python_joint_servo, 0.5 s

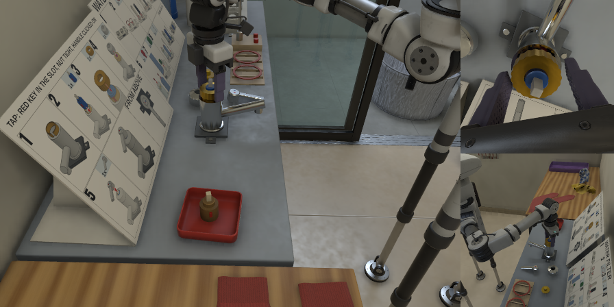R joints 32 98 -77 104 -79 101 -163, 694 168 112, 0 0 -100, -83 55 0, 60. Torso joints 546. Camera 383 856 575, 27 -70 -66, -93 -36 1
arm.servo_j([0.562, 1.704, -1.344, 1.808, -1.381, 1.754, -2.846])
arm.gripper.move(0.060)
torso.move(0.546)

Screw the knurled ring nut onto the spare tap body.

arm.servo_j([0.563, 1.708, -1.347, 1.808, -1.379, 1.750, -2.793])
arm.gripper.move(0.037)
